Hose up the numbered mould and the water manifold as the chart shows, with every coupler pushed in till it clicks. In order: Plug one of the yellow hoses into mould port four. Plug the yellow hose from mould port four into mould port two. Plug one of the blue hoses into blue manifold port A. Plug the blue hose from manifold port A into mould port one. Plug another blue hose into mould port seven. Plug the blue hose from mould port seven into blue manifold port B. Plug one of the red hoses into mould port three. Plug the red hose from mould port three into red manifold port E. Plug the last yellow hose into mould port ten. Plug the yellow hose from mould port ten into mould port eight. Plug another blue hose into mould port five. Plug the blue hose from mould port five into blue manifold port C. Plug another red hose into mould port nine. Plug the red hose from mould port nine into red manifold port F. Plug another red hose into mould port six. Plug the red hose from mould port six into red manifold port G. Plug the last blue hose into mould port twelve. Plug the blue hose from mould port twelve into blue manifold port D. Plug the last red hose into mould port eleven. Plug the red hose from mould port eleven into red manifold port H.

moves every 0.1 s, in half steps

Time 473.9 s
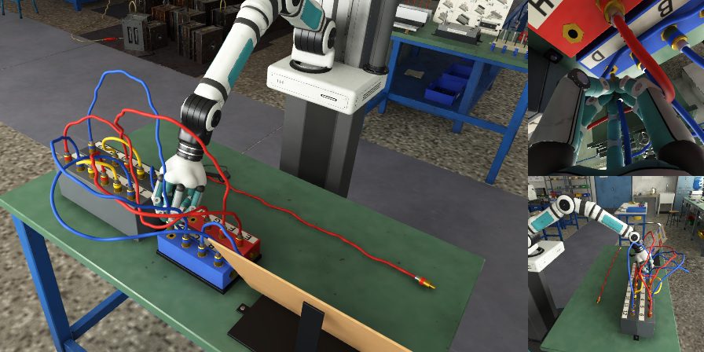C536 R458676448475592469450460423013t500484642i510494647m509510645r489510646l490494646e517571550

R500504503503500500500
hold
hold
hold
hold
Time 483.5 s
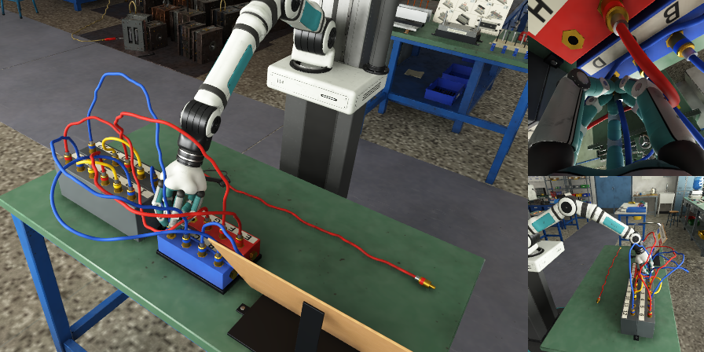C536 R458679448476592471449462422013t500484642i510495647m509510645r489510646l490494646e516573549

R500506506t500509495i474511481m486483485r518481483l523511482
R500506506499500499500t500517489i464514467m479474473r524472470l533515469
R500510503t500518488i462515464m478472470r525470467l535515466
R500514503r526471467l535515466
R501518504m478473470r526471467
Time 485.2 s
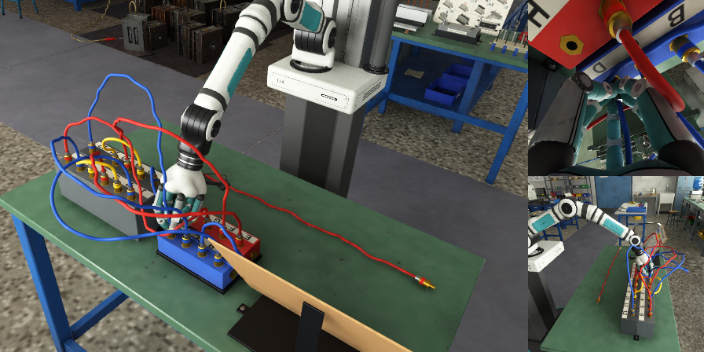C536 R458682448476592470449461423008t500490640i509495646m509509644r489508645l490494646e516574548

R500508506
R501504504
R501500504
R501498504
R501496504
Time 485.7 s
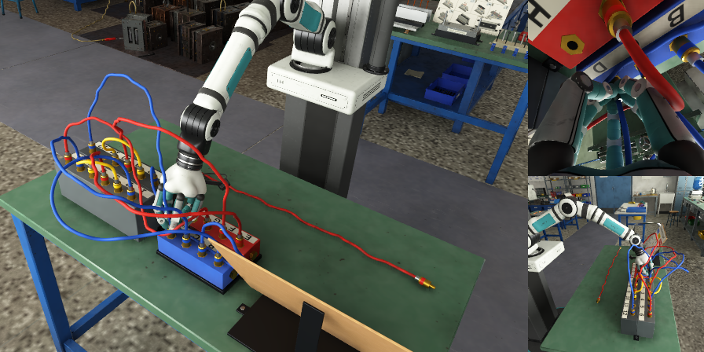C536 R458681448476592470449462423008t500490640i509495646m509509644r489508645l490494646e516574548

hold
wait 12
Rr525471467
Rt500510493i467513471m481477476r522476474l530514473
Rt500500501i487507488m491491491r511490489l512507489
Rt500489505i508500498m502506500r499506499l493501499
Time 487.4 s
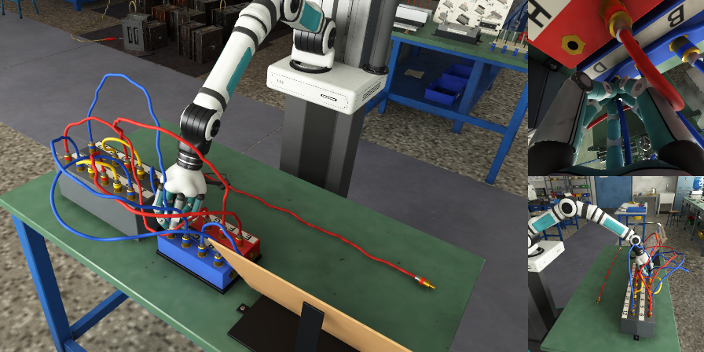C536 R458681448476593470449462423010t500489641i510494646m509509644r489508645l490494645e516574548

Rt500487506i513498500m505510502r496511501l487499501
Ri514498501m505511503r496512502l486499502
Rt500493503i513497502m505511503r497511502
Rt500495502i510498501r499507501l497499501
Ri507499501m502505502
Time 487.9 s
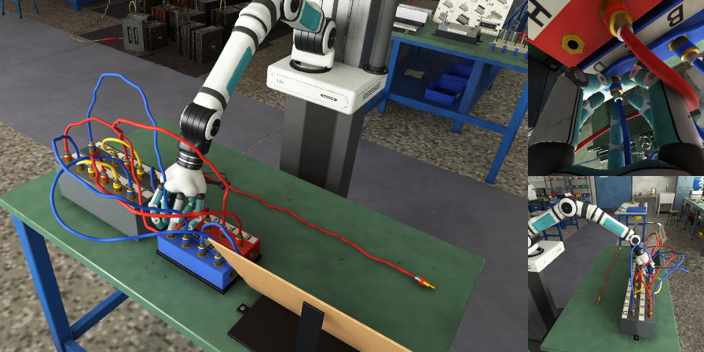C536 R458681448476592470449462423035t500477646i525492646m515521647r485522647l476493647e516573549

Rt500496502i504500501
Rl501500500
Ri500501501m500501500r501499500
Ri499501500m500499499r501498500
Ri498501500m499499499r501497500
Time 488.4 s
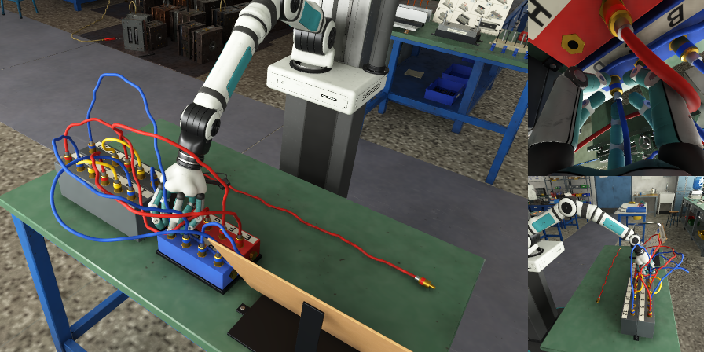C536 R458681448476592470450462423035t500475647i526492647m515522647r486522647l477493647e516573549

Rt500499501i498501500m499498500r501497500
Ri498501500
Ri498501500m500498500r501498500
hold
Rt500499500i499500500
R499486504t500496500i502499500m502501500r498501500l497499500
R500462506t500492500i505498500m504504500r496505500l495498500
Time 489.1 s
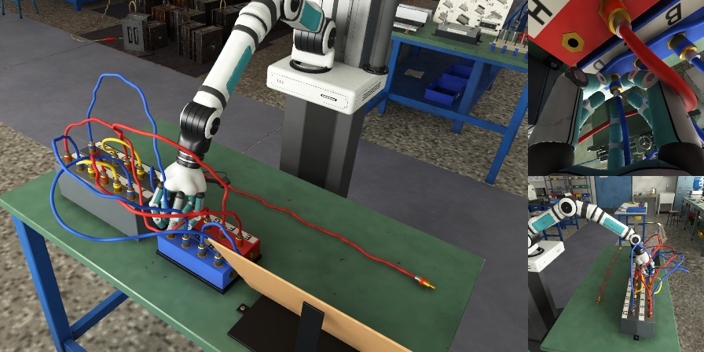C536 R458679448476592470449462423034t500474647i523492647m515520647r486519647l476492647e516573549

R510446519t500492500i506498500m505505500r495505500
R523448539i506498500l497499500
R540460561t500501500m501502500r499502500
R555474580m499500500
R566484594i502500500r501500500
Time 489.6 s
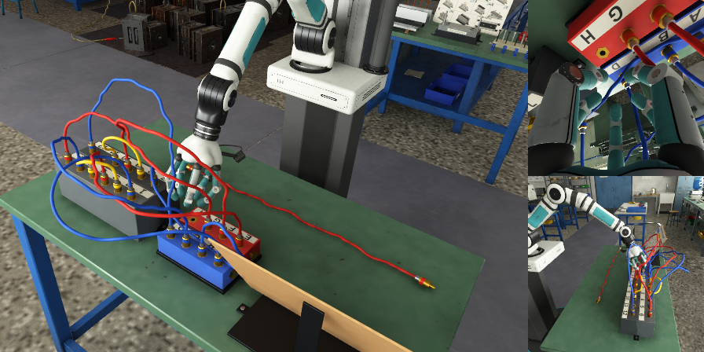C536 R468669463476592470449461423044t500470647i530490647m518524647r483524647l473491647e522557559

R571492601i499500500
R572498606i498501500
R573498607
R569498609501498499500
R565500610504494501500
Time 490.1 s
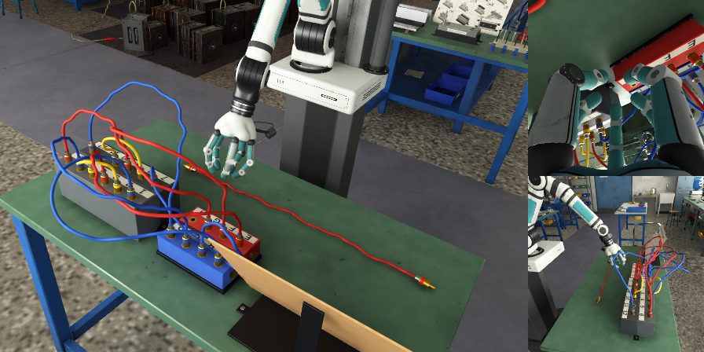C536 R488668491476592470450461422043t500471647i528491647m517524647r483524647l473491647e533540577

R541508602511480503500
R502516588523460506500
R469524575528446509500
R452524563530442508500
R448524556530440508500
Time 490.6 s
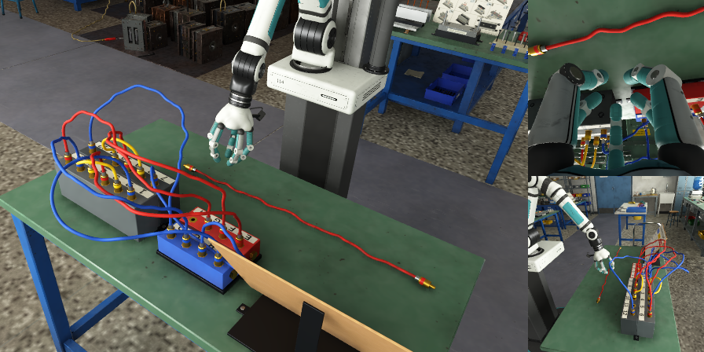C536 R484673512481596480490478403043t500471647i528491647m517524647r483524647l473491647e534536585

R444524554528436506500
R441528557530432505500
R437528558531428503500
R435530563531426500500
R435532563528424498500
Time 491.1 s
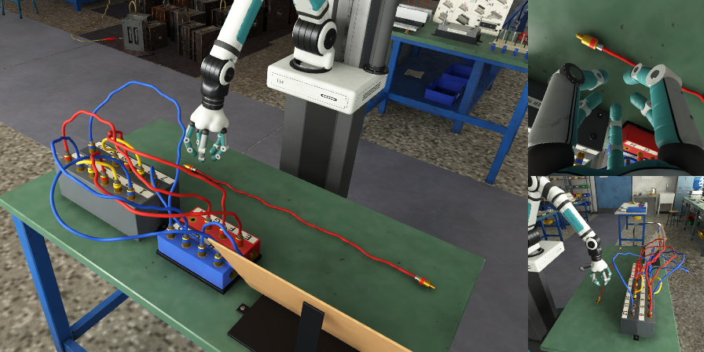C536 R468681528487599497554504416043t500471647i528491647m517524647r483524647l473491647e523541583

R435534560528424495500
R450542549523440495500
R468548531514462497500
R487538515507482499500
R497516506
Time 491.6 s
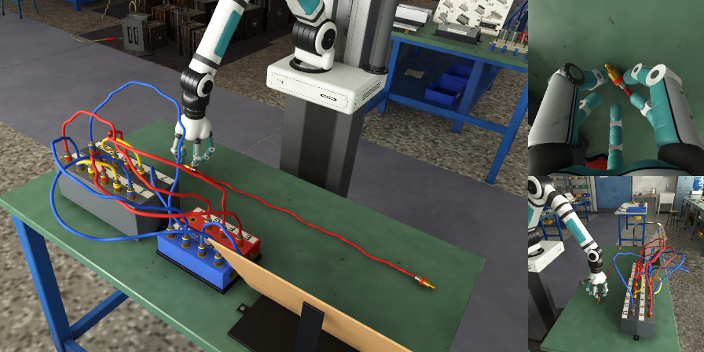C536 R458691537491599507582512444043t500471647i528491647m517524647r483524647l473491647e512548578

hold
hold
R501500501
hold
R500504503
R501520504499498501500
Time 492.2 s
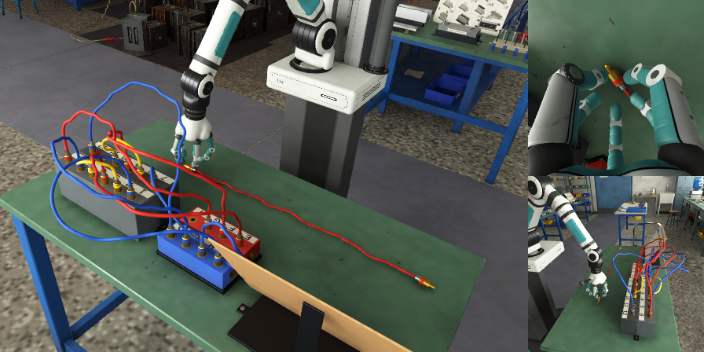C536 R458692537490599507582512444043t500471647i528491647m517524647r483524647l473491647e511548578

R501532504
R501530504
R500518503
R500512503
R500510503
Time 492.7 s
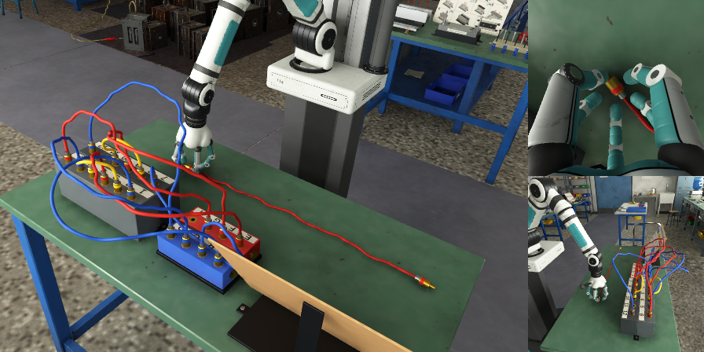C536 R458698537490599506582512445043t500471647i528491647m517524647r483524647l473491647e509552576

R499510504
R499508504
R499506504
R499508504
R500506503t500500499
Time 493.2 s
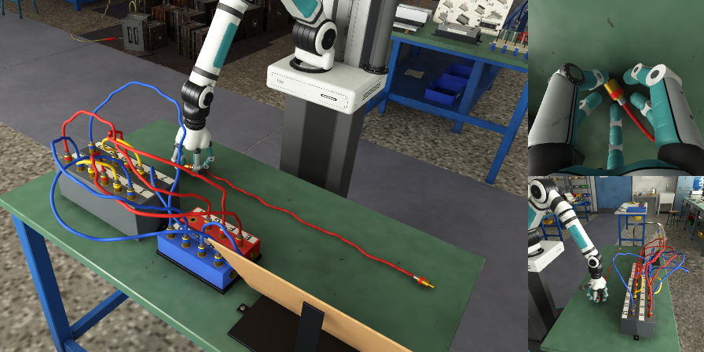C536 R458700537489599506582512445043t500471647i528491647m517524647r483524647l473491647e508553575

hold
hold
Rt500501500
Ri498500500m499498500r502498500l502501500
Rt500504501i495501500m497496500r503495500l505502500
Rt500499500m497496500r503495500
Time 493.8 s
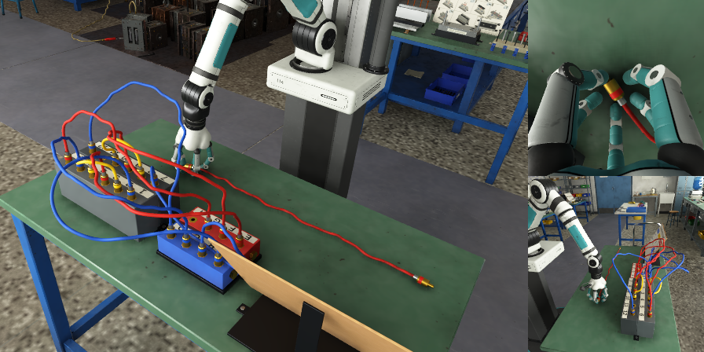C536 R458700537489599506582512445040t500471647i526491647m516522647r484522647l474492647e507553575

R501502501501500501500t500499500i495502500m497495500r503495500l505502500
Ri495502500m497495500r504495500l505502500
Ri495502500m497496500r504495500l505502500
R501502504501500501500i495502500m497496500r504495500l505502500
R503500503507500510500i494502500m496495500r504495500l506501500
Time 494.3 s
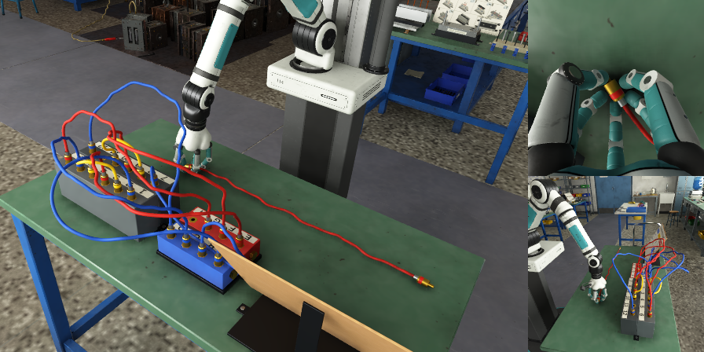C536 R458700537488599507582514445029t500471646i519494647m512516647r489515647l481494647e508553574

R506500500514500520500i494502500r504495500l506501500
R507500499521500530500i494502499m500500499r500500499l506502499
R507500499526500539500i499500499m500501499r500501499
R507500499528500543500t500503499i495502497m497496498r504496497l504502497
R506498497528500543500
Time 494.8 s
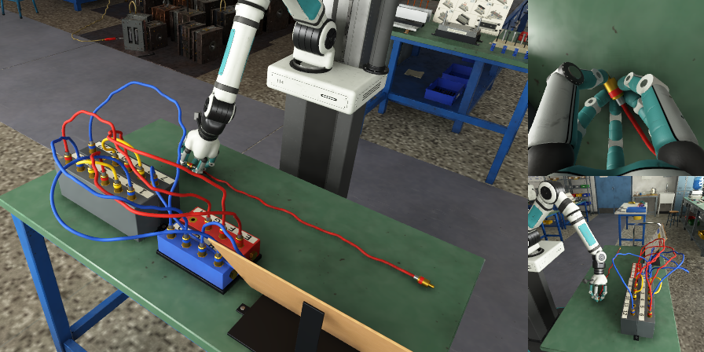C536 R459699537462589526574546451026t500470647i516495647m511513646r490513647l486496647e514556565

R506498497528500543500
R507498496529500544500
R509498497529500544500m497497498
R506496497526500544500m497498498
R506490500528500543500i495501498r503497499l503501499
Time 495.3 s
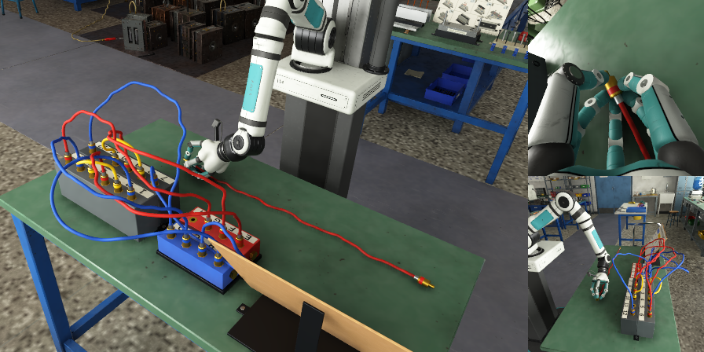C536 R459697536432557545547582468021t500472646i516495647m509511646r492510646l486496646e521569549

R506488500526500539500m498498499r503498499
R503492500517500526500
Rl504501498
hold
R500500503
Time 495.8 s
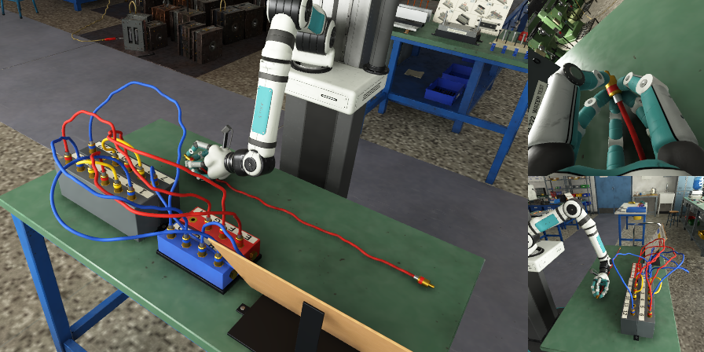C536 R460695536423537552531593479020t500473646i516495647m509511646r492510647l485496647e524577543

hold
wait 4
Rt500501499i493502496m497497498r503496497l506502497
Rt500505498i489504493m495493495r506492494l510503494
Rt500508496i484506490m492489492r509488491l515505491
Rt500507497i484506490m492490492l516505490
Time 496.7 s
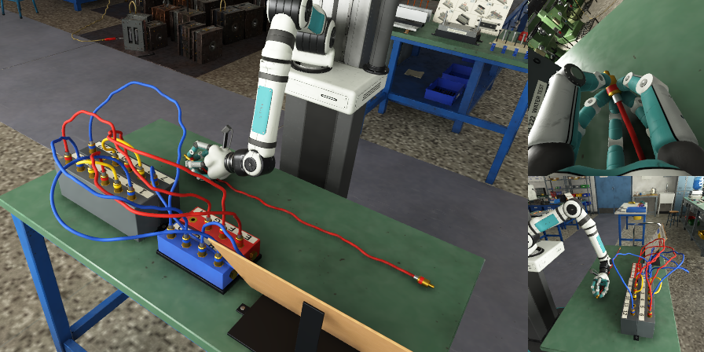C536 R460695536423537552531593479015t500476644i515494647m508509645r493508645l486495646e524577543

hold
Ri483506490
R500496503497500500500r509490492l515506491
R500478506486500491500
R499460504472500480500t500503499
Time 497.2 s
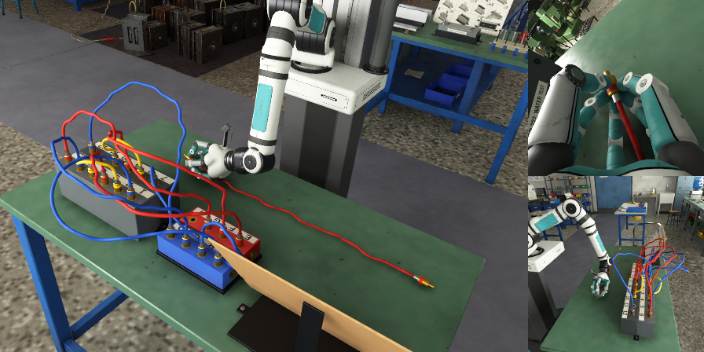C536 R460694536424541550533591475014t500477644i515494647m507509644r493508645l486495646e524574545

R496446504461502474500
R491442506458504471500
R484444504458506468500
R475448502457506467500i483507490
R462456501457508467500
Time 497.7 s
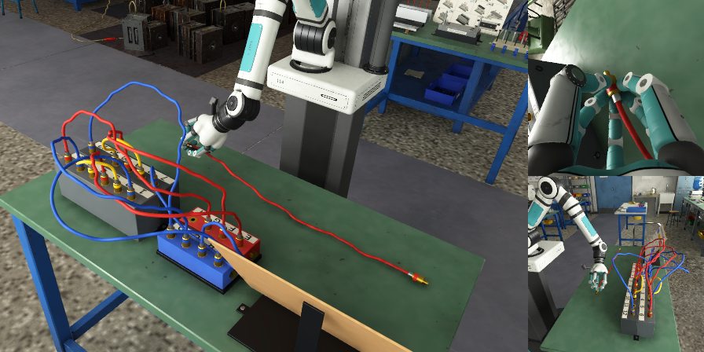C536 R457680536441575530553563443014t500477644i515494647m507509644r493508645l487495646e524548569

R455460499458508468500
R451466498461508468500
R451468498464508468500
R451470498466508471500
R452472499469508471500l515506491
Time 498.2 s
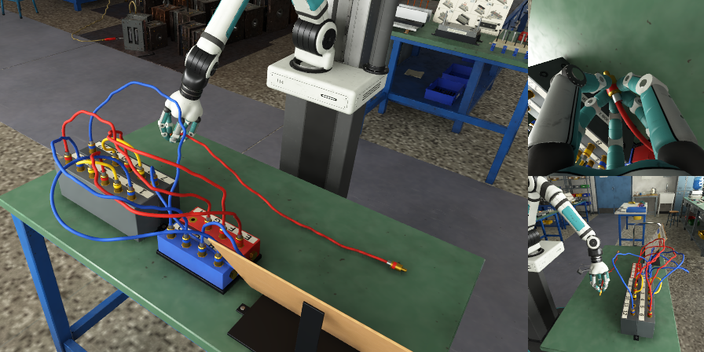C536 R445672534468595503560523423014t500477644i515494647m507509644r493508645l487495646e519541585

R455474499468508470500m492492494
R453474498468508467500
R449472496467508466500
R446472496465508464500m492491493
R446472496465508461500i483507489
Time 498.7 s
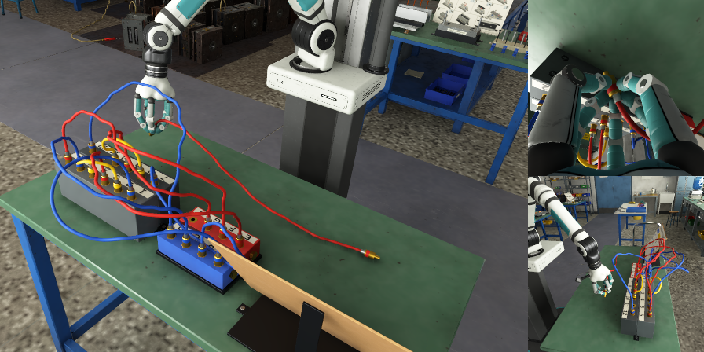C536 R432664532496597475554481418014t500477644i515494647m507509645r493508645l487496646e508544591

R442472492465508458500l515506491
R438472485465508458500
R434480466472506466500
R433488445479504473500m491491493
R440498433488502484500
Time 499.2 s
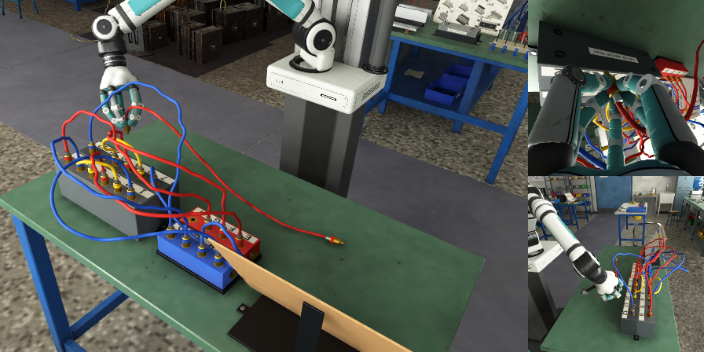C536 R414657523524583450536445425014t500477644i515494647m507509645r493508645l487496646e487562591

R449504430t500505498i483506490m492490493l515505491
R459504434
R467504446
R481502469r509489492
hold
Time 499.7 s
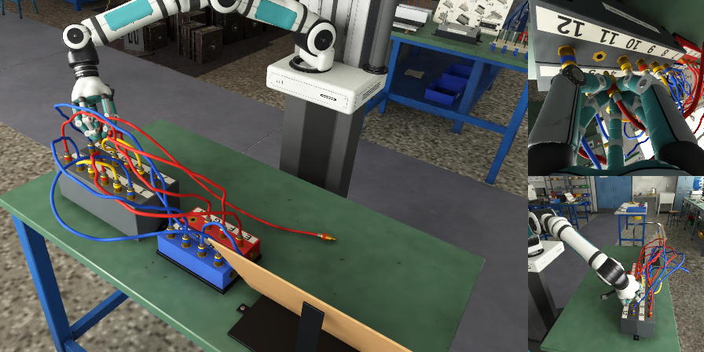C536 R403659508526582449534442426014t500478644i515494647m508509645r494508645l487495646e478581583

hold
hold
hold
hold
hold
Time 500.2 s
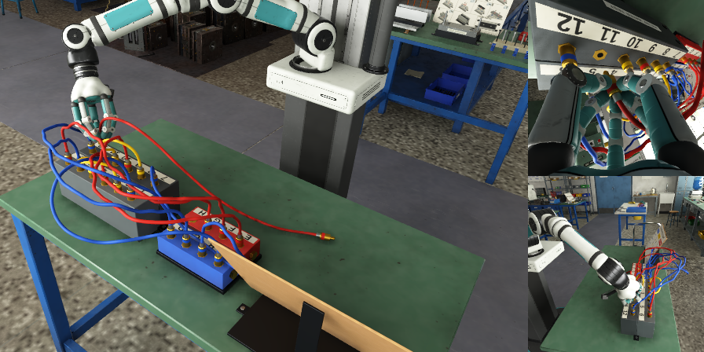C536 R403658508525582448534442426013t500478644i515494647m508508645r494508645l487495646e478581583

hold
hold
hold
hold
hold
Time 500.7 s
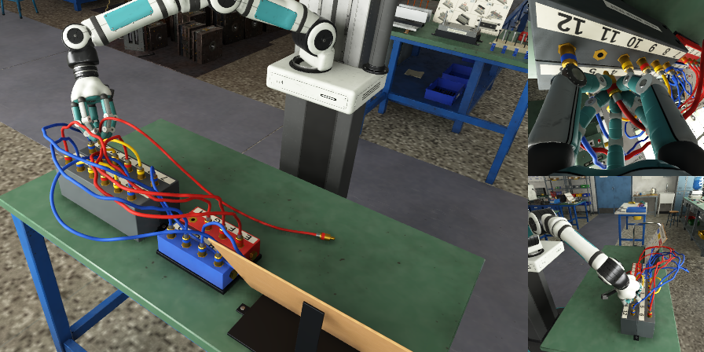C536 R403658508525582448534442426013t500478644i515494647m508508645r494508645l487495646e478581583

hold
hold
hold
R504508501500500497500
R503518503499500496500
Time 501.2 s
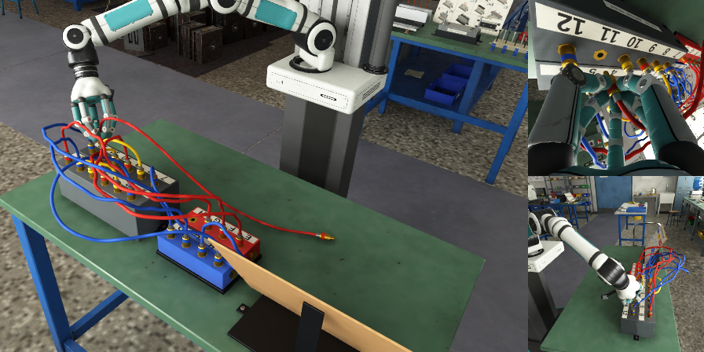C536 R403659508526581448534442426014t500478644i515494647m508508645r494508645l487496646e478582583

R504524504500500494500
R506528506500500494500
R507528504499500493500
R507528504500500492500
R508522506
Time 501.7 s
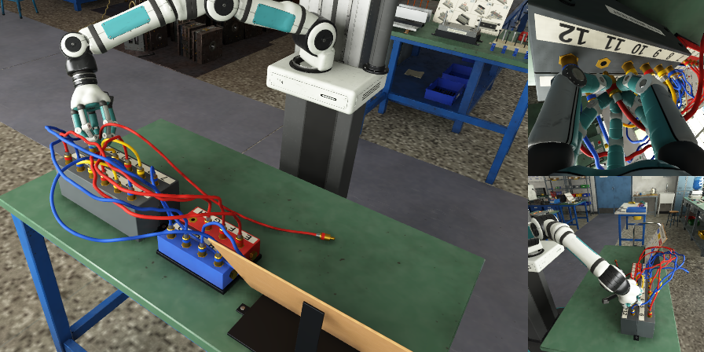C536 R402664508529580448533441426014t500478644i515494647m508508645r494509645l487499646e476587583

hold
hold
R507510507
hold
hold
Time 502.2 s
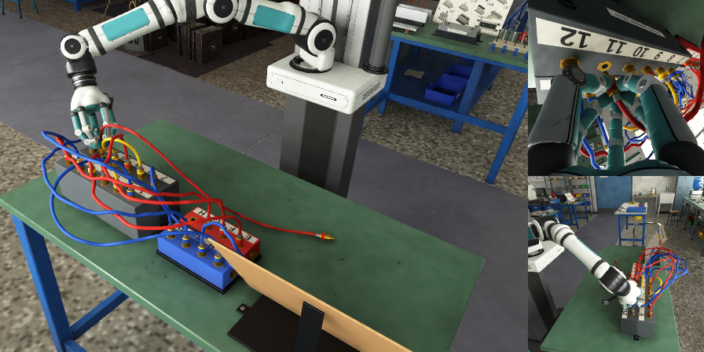C536 R402665508529580448533441426014t500478644i515494647m508508645r495509645l487500646e476588583

R508508506
hold
hold
hold
hold
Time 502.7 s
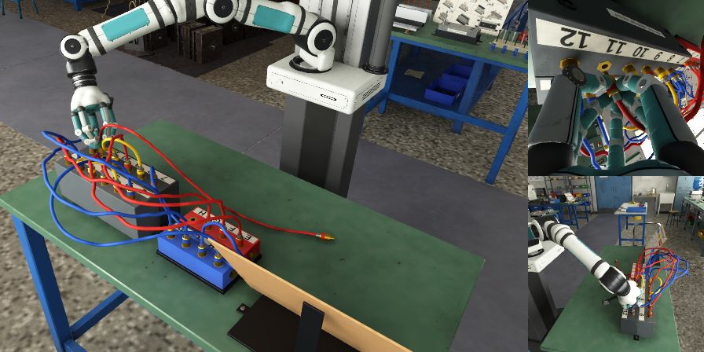C536 R402665508529580448533441426014t500478644i515494647m508508645r495509645l487500646e476588583

hold
hold
R511514509
R514518512
R513516510
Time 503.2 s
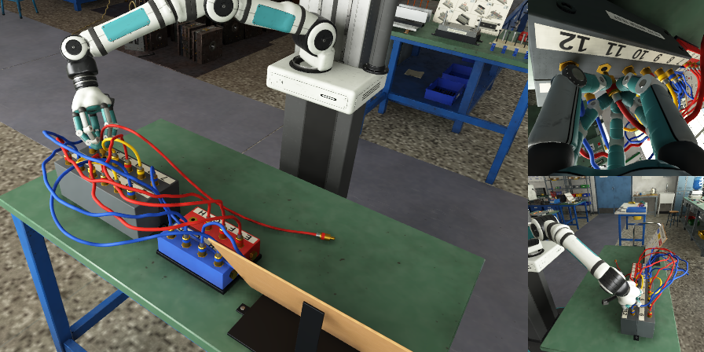C536 R403665508529580448533441426013t500477644i514494647m507508645r495509645l487501645e476587583

hold
hold
hold
hold
hold
